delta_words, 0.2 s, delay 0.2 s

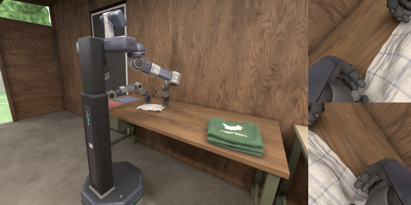R 112 429 1475, 0 100 2, 10 -2 100, 29, tips 15 25 124, 21 69 125, 4 71 125, -13 68 121, -28 70 109. L -64 430 1548, 1 100 1, -71 2 -70, 16, tips 16 -36 121, 21 -64 124, 4 -69 124, -13 -67 122, -28 -69 109. Base. Camera 1243, 1 26 97, 100 -2 0

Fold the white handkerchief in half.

R down 2 tipaway 0 close 9t501505500i500496500m500497499r500495500l500496500 L down 1 open 19t499513503i500491502m500497501r500495500l500496500 B500500500
